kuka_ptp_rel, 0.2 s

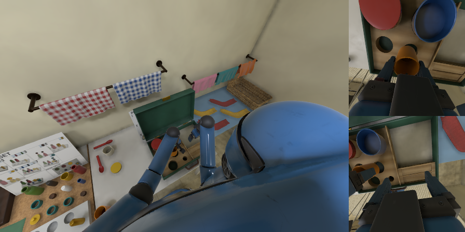R joints 31 -7 127 6 -110 -28, 395 -363 207, 17 0 -99, 0 -100 0, 94. L joints -53 27 70 -1 -96 53, 420 -196 131, 0 0 -100, 0 -100 0, 62. Torso joints 785. Base. Head -29 51. Camera 141 -38 925, 53 -31 -79, -49 -87 1

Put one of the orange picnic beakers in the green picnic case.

L: PTP_REL {A1 -0.50, A2 1.46, A3 -4.24, A4 -0.01, A5 2.76, A6 0.55}
L: GRIP(57.0)
